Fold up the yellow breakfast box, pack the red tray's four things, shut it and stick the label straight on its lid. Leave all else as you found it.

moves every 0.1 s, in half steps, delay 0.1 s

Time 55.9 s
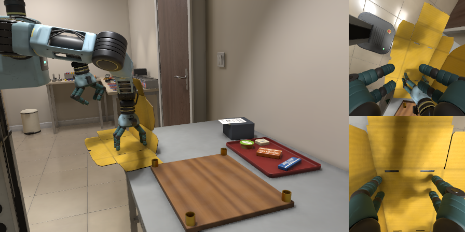C514 R444593513499600499411499454099t519442631i519558631m481557631r481442631e447499449 L403553528515598510579482558040t519528612i519471613m481472613r481528613e392490597

R501538516502502500500 L494576509506526491500e493540504
R509526523502506500500 L501572526506512489500
R517522533500510500500 L506568542505508487500
R525522544500512502500 L513566553505508487500
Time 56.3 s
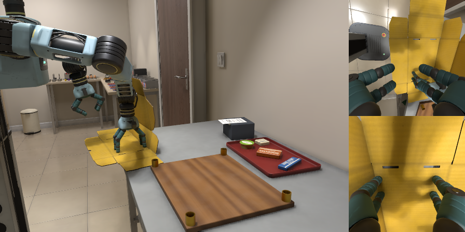C514 R444596516501600500410501456099t519443631i519559631m481559631r481443631e447501452 L402564529521597511587476543040t519528612i519472613m481472613r481528613e390496598

R528522549500514502500i500497501 L514566558505508487500
R530522549500514502500t499498499 L514564556505508487500
R530522547500514502500i500495501m500496501 L515564554505510487500
R530520545498514502500m500494502 L517564552505510487500
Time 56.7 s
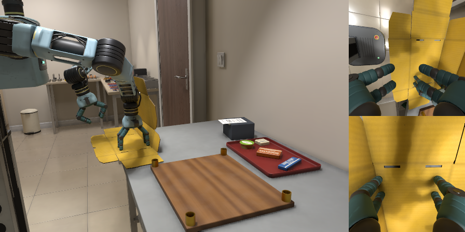C514 R448596523501600500407501462101t519443631i519561630m481561630r481443631e445503458 L404575537529595513587468538040t519528612i519471613m481472613r481528613e385498603

R530520545498514502500i500493502r500499500 L519564551505510487500
R530520545498514502500i500492502m500493502 L521566551506510489500
R530520547498514502500i500492502m500492502r500499500 L521566551504508489500e465528519
R530520545500514502500t500499500i500492502m500492502r500499500 L520566549503508487500e453542522
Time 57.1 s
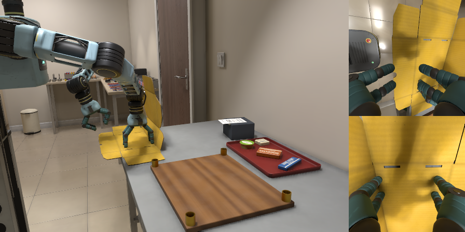C514 R452596529500600500405500469101t518443631i519560630m481561630r481443631e443505464 L407584545536592514586461533040t519528612i519471613m481472613r481528613e381501606

R524520536i500491502m500491502 L516554540504506489500e455540521
L509534527e468530513
R508520511500504500500t500500501i500491503m500491503r500500501 L505516513
Ri500490503m500490503
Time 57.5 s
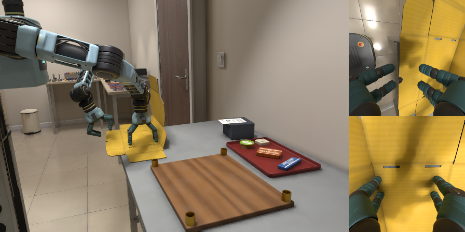C514 R455596535500600500404500474101t519442630i519559630m481560630r481442630e441507468 L409592550541590514585456529040t519528612i519471613m481472613r481528613e376506608

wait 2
Ri500489503m500489503
Rt500501501r500501501
hold
Ri500489502m500488502 L505502503
Rt500502500i500488502
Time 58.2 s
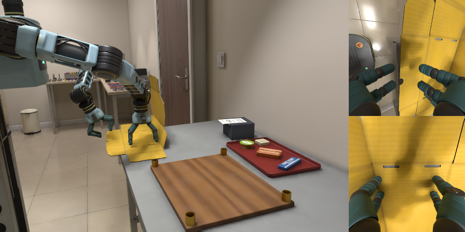C514 R455596535500600500403500474101t519441631i519559631m481559631r481442631e441506469 L409592550542590514585456529040t519528612i519471613m481472613r481528613e375506608

Rr500502500
Rm500488502 L505502503
Rt500503500
Ri500488502
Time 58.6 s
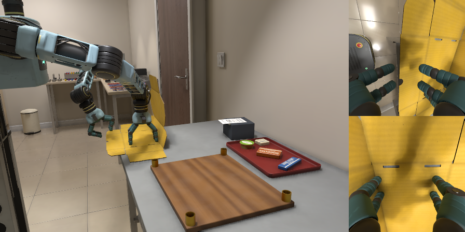C514 R455596535500600500403500474101t519442631i519559631m481558631r481442631e441507469 L410592551542590514585456529040t519528612i519471613m481472613r481528613e375506609

Rt500503501m500488502r500502501
Ri500487502m500487502 L501510504500502500500
Rr500503501 L497538515502506498500e473528508
Rt500504501 L499562525501510496500e453546510
R504520501500500500500 L515566532501510494500e453544510
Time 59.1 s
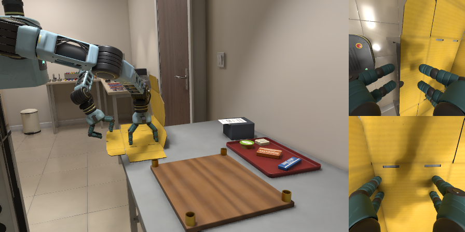C514 R455596535500600500403500474100t519442631i519558631m481558631r481442631e441507469 L410596552543589514585455527040t519528612i519472613m481472613r481528613e373509609

L533550532501508496500e471526506
Ri500488503m500488503 L551526528500506498500
Ri500488503r500503502 L555502521499504504500
Rt500504502 L546474515497502513500
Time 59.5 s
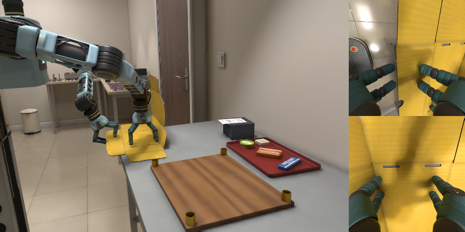C514 R455596535500600500403500474099t519442631i519557631m481557631r481442631e441507469 L415602556544589513586454524040t519528612i519471613m481472613r481528613e370512610

L533452512495500524500
L529438511492500530500
L535436511491500537500
Rt499505501 L547442513490500539500i500501499
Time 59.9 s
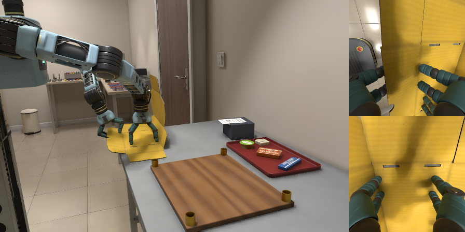C514 R455596535500600500403500475098t519442631i519556631m481556632r481442632e441507469 L419595558532594510591466525041t519528612i519471613m481471613r481528613e372504611

R502522498 L560454514488500541500m500501499
Rm500490502r500504501 L569470517488500541500
Ri500490502 L568482515488500539500m500502498
Rt499506501 L553490510i500502498
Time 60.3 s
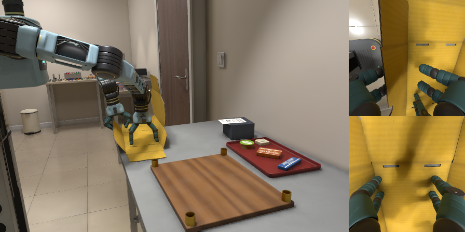C514 R456596535500600500403500476098t519442631i519556632m481556632r481442631e441507469 L427590561512599504596487526041t519528612i519471613m481471613r481528613e378498609

Rr500505501
Rm500491501r500505500 L517498503497500507500
L508500500
Rr500505500
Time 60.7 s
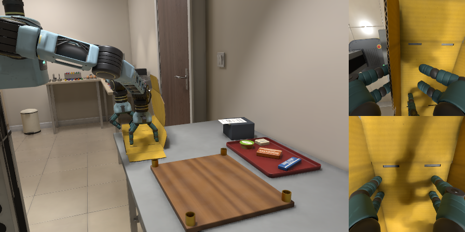C514 R456596535500600500403500475098t519442631i519557631m481556631r481442631e441507469 L431589561505600502596494526040t519528612i519472612m481471613r481528613e380498607

Rt499506501i500490502r500505501 Lm500502498
Rm500492502 Lt500509507i500491508m500491507r500510508
L506504499498500502500t500517517i500478520m500478520r500520519
Rt499506501i500491501m500493502 L508508500499500504500t500532517i500461517m500461517r500532517
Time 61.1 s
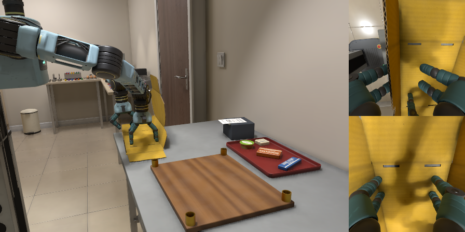C514 R456596535500600500403500475098t518443631i519557631m481556631r481443631e441507469 L431589561505600501596495526057t519536620i519463621m481462621r481537621e380498607

L509510502497500507500t500530511i500471512m500472512r500525511
L507510503498500509500i500483503m500483503r500518503
L507512505498500509500m500496501r500510500
Rm500493502 L507514505500500508500
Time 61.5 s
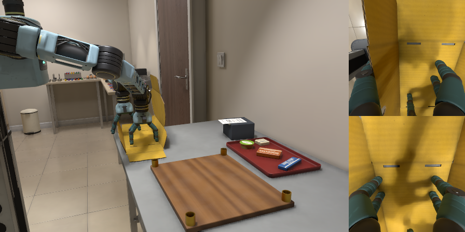C514 R456596535500600500403500475097t518443631i519556631m481556631r481443631e441507469 L432590561501600500596499526112t519566631i519431631m481432631r481564631e381499606

Ri500492502 L509518504500502508500i500504502
Rr500503502 L509518504500502508500m500503502
Ri500493502 L509518504497502507500i500505502
Rm500494502 L507516505497500507500m500504501
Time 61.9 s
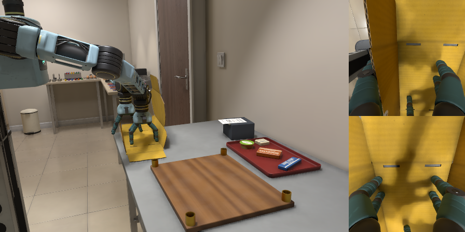C514 R456596535500600500403500475096t518444631i519556631m481556632r481443631e441507469 L433592562497600499597503526112t519566631i519433632m481432632r481566631e383500605

Rm500494501r500503501 L505514503i500504500
Rt500503502i500494502m500495501 L505512503m500504500
L502510502
Ri500495502 L502510502i500500499
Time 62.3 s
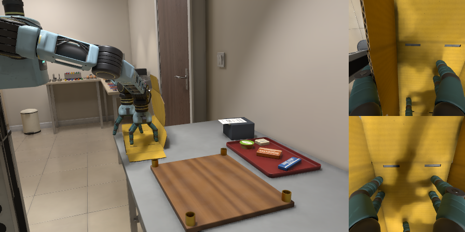C514 R456596535500600500403500475095t518444632i519556632m481556632r481443632e441507469 L433593562495600498597505526112t519566631i519436632m481435632r481566631e383501604

Rt501502501m500496501 L500510502
L500512502m500501500
Ri500496501r500502500 Li500500499m500501500
Rm500497501 L500514500m500501500
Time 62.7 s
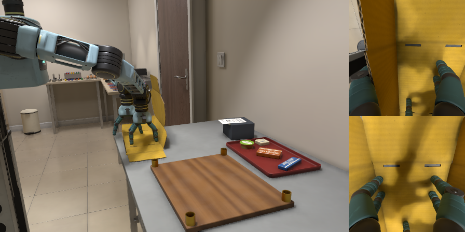C514 R456596535500600500403500475095t519444632i519556632m481556632r481444632e440507469 L433593562495600498597505526112t519566631i519435631m481434631r481566631e383501604

Rt500501500r500501500 L500518500i500499500
Ri500497501 L500524500
Ri500497500m500498500 L500528502
Rt500501500i500498500 L502528502
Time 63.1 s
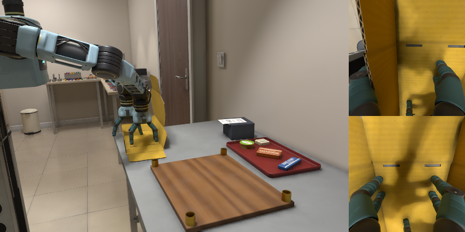C514 R456596535500600500403500474095t519444631i519556632m481556632r481444631e440507469 L433595562495600498597505526112t519567631i519433630m481434631r481566631e383502603

Rt500500499m500499500r500500501 L500524502i500501501
Rt501500500r500500501 Lt500499500
Rt500500501i500499501r500500501 Li500502501
Rt500500501i500500501m500501501r500501500 Lr500499501
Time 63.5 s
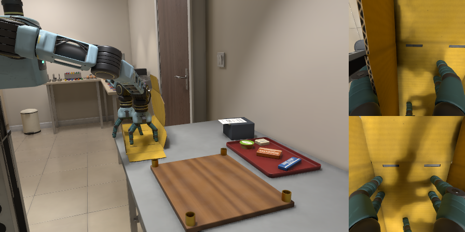C514 R455596535500600501403500474095t519443631i519555631m481555631r481443632e440507469 L432596562498600499597502526112t519567631i519433631m481435631r481567631e383503604

Rr500500499
Ri500501501 Lt500498501m500500501r500498501
R503512495t500499500i500501500m500502500
R503474493i500502500
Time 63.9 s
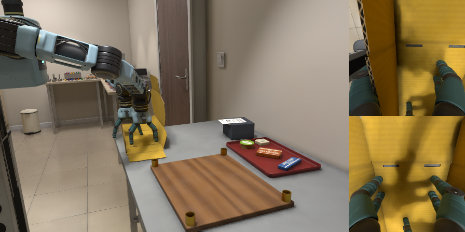C514 R455596535500600500403500475095t519443632i519555632m481555632r481443631e440507469 L433596562498600499597502526112t519567631i519434631m481434631r481567631e383503604

R504428489e527448470 Lt500498501
R507382484502500500500t500500499m500503499e536424454 L500518502
R506366470504500501500m500501499e538416435
R507390433513500503500e537432392
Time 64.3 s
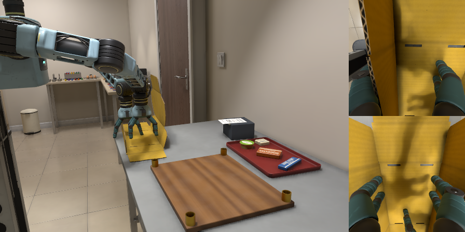C514 R456583533500600501403500475097t519443631i519557632m481558631r481443631e445498463 L433596562499600499597501526112t519566631i519434631m481434632r481566631e383502604

R509426394522502506500e530452347 Lm500500499
R509458363528506509500e515470313
R510478357532522508500e495484305
R508492380530562506500e479494329 Li500500501
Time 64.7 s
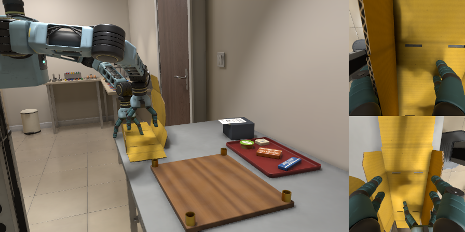C514 R457573516498599514403501478098t519443631i519557632m481557631r481443631e448492438 L433596562499600499597501526112t519566631i519435631m481434631r481566631e383502604

R506504411528604507500e473504365 Li500499500
R506512442531634512500e468514394
R507516462534646518500e468522413
R508518470542648528500e463530420
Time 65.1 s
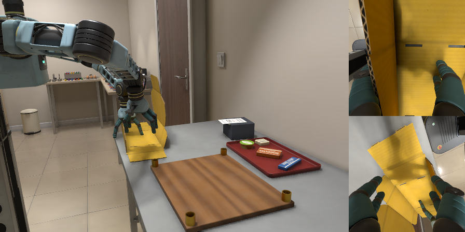C514 R459574505507596529407496536098t519443631i519557632m481557631r481443631e444493419 L433596562499600499597501526112t519566631i519433631m481434631r481566631e383502604

R509518474547646541500e458534423 Li500501500e510506490
R511518473552642555500e454534426 Lm500500501
R511520473554636567500e454530432
R513522473552630577500
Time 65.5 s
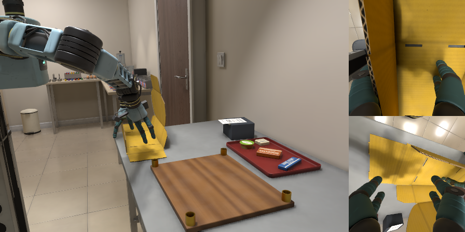C514 R460577501513588545461463584098t519443631i519557632m481557631r481443631e438498408 L433596562499600499597501526112t519566631i519434631m481434631r481566631e383502604

R513522473549624588500
R515520472541618600500
R515520472534612609500 Lt499498501
R517518474523606616500
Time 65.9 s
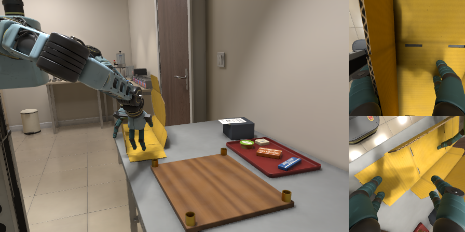C514 R461580497504580559540444573098t519443631i519557632m481557631r481443631e432501402 L433596562499600499597501526112t519566631i519434631m481434631r481566631e383502604

R516522480514600620500 Lm500501500
R514532489501590614500
R507548505494574599500e521530541
R500568522494550569500e523538552
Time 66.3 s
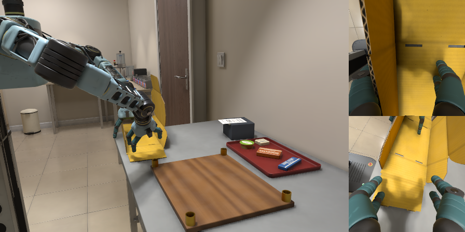C514 R463584494488575565592484536098t519443631i519557632m481557631r481443631e433505404 L433596562499600499597501526112t518566631i519434631m481434631r481566631e383502604

R495578534
R494564530
R496538519499504504500
hold
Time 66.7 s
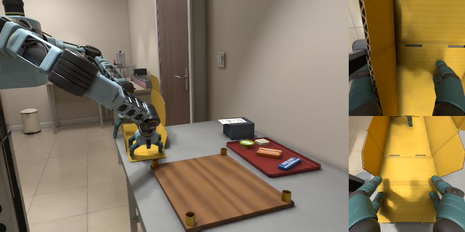C514 R462593499483574565597500525098t519443631i519557632m481558631r481442630e435511411 L433596562499600499597501526112t518566631i519434631m481434631r481566631e383502604

Rr500501501 Lt500497501
Rm500499501 Lt500497501i500499499
hold
Rt500499500i500501499m500500501r500500501 Lm500500499
Rt500493499i500508498m500507499r500493499 Lr500498501
Rt500480494i500521493m500520494r500480494
